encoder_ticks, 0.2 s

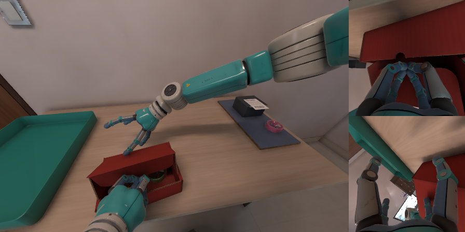R joints 54 28 -81 70 -50 27 11, 472 8 901, 7 82 -56, -100 8 -1, 126, tips 0 -71 123, 71 0 123, 0 70 124, -71 0 123. L joints 22 21 -83 111 -25 -71 28, 311 -1 880, 70 -34 -62, -9 83 -56, 5, tips 0 9 122, 7 0 123, 0 -9 122, -6 0 121. Torso joints 592. Base. Head -23 38. Camera 156 -34 1199, 73 -31 -61, -39 -92 0
2663,2371,1126,2841,1475,2352,2171,126,0,-71,123,71,0,123,0,70,124,-71,0,123,2301,2289,1104,3313,1766,1238,2363,5,0,9,122,7,0,123,0,-9,122,-6,0,121,592,0,0,2048,1784,2478

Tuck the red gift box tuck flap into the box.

2668,2378,1121,2854,1473,2347,2179,126,0,-72,123,73,0,123,0,80,121,-72,0,123,2288,2274,1109,3318,1752,1204,2365,21,0,16,123,20,0,124,0,-20,123,-22,0,124,592,0,0,2048,1784,2478
